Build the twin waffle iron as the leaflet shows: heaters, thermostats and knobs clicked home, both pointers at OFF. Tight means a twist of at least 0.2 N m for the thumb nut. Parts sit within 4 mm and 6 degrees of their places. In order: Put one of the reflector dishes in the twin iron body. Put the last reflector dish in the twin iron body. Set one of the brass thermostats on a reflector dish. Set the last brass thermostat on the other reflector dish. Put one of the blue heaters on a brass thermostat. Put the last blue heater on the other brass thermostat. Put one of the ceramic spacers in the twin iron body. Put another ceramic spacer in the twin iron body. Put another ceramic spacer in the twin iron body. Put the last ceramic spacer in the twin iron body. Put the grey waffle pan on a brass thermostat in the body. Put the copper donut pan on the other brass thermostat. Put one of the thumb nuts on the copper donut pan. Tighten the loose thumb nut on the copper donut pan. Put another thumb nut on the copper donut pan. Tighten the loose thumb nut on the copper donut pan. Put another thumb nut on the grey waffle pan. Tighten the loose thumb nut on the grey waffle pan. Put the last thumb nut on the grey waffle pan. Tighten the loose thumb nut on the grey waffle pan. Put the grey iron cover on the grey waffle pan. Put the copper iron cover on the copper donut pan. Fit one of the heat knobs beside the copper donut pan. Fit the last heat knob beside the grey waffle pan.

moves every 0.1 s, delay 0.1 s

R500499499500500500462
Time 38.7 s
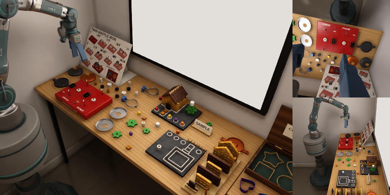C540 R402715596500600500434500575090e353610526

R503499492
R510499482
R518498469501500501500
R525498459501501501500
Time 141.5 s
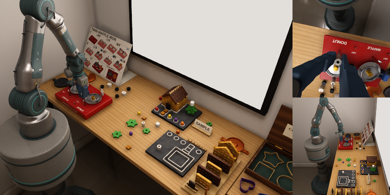C540 R410763561499600500433499574016e392613524

hold
hold
R500502499
R500505499
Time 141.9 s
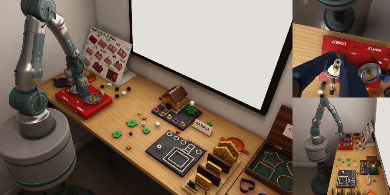C540 R410763561499600501433499575016e392613525

R500507499501499499500
R500506499
R500506498
R500505499
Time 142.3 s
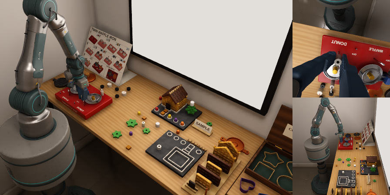C540 R410766561500600501433499574016e393615527

R500505499
R500503499
hold
R501500498
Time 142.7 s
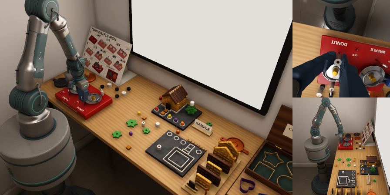C540 R410768561500600501433499574016e394616529

R500499500
R499499501
R498499500
R499499498
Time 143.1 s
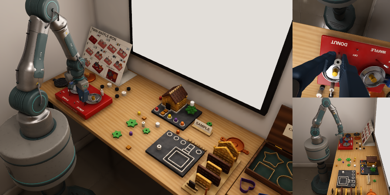C540 R410768561500600501433499574016e394616529

R500500499
R501500500
R500500500
R498499500
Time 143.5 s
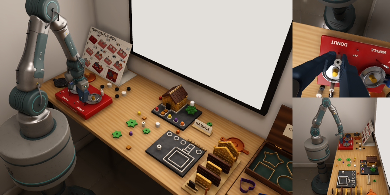C540 R410769561500600501433499574016e394616529

R498500499
R499501499
R500501499
hold
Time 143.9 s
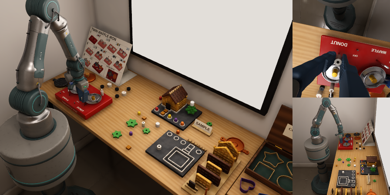C540 R410769561500600501433499574016e395617530

hold
hold
R499504499
R499509499
R500514499
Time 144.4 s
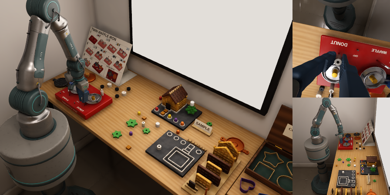C540 R410771561500600501433499574016e395618531

R500515500
R499514499
R499511499500500500500
R499506499
